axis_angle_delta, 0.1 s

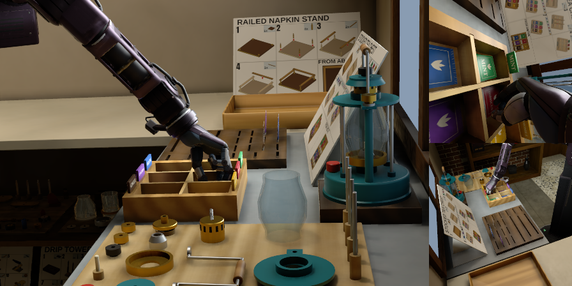R 265 -556 857, -17 -38 -91, 98 -16 -12, 8, tips 13 29 104, 20 49 105, 5 50 105, -8 34 55, -18 33 50. Base. Camera -390 -1686 1263, 49 84 -24, 85 -52 -6

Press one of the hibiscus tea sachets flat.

position: 0.0 -0.1 -0.5; gripper: 0.8; thumb: 0.0 -0.1 0.0; index: 0.0 -0.1 -0.1; middle: 0.0 -0.1 0.0; ring: 0.0 0.0 0.0; little: 0.0 0.0 0.0
base: 0.0 0.0 0.0
